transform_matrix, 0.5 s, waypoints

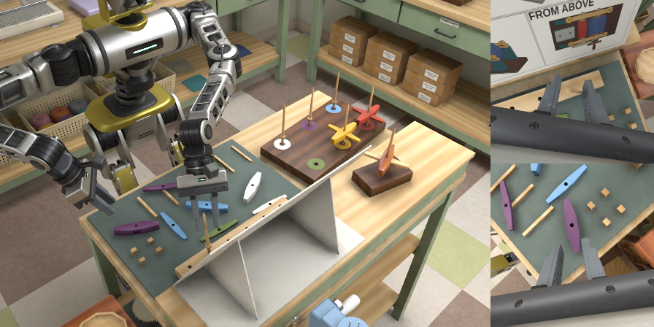R 403 -295 117, 23 43 -88, 88 -47 0, 27. L 620 -155 144, 50 -25 -83, -46 -89 -1, 30. Base. Camera 1229 -530 964, -58 46 -67, 62 78 0
right matrix: 0.406 0.885 0.228 0.403 0.775 -0.466 0.426 -0.295 0.483 0.004 -0.876 0.117; gripper: 0.027
left matrix: 0.732 -0.462 0.500 0.620 -0.386 -0.887 -0.254 -0.155 0.561 -0.007 -0.828 0.144; gripper: 0.030
base: 0.000 0.000 0.000

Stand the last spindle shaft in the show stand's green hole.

right matrix: 0.407 0.885 0.228 0.403 0.775 -0.466 0.426 -0.295 0.483 0.003 -0.876 0.117
left gripper: 0.000
